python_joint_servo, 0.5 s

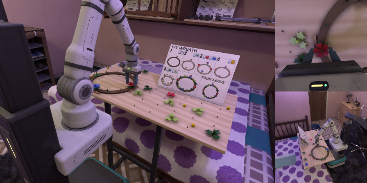R joints -1 19 125 0 36 1, 478 5 61, 1 0 -100, 0 100 0, 53. Torso joints 375. Base. Camera -304 -523 506, 75 46 -47, 54 -84 4
arm.servo_j([-0.013, 0.333, 2.174, -0.001, 0.628, 0.016])
arm.gripper.move(0.053)
torso.move(0.375)
base.move(0.000, 0.000, 0.000)

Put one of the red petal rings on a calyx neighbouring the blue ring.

arm.servo_j([-0.014, 0.333, 2.176, -0.001, 0.626, 0.016])
arm.gripper.move(0.065)
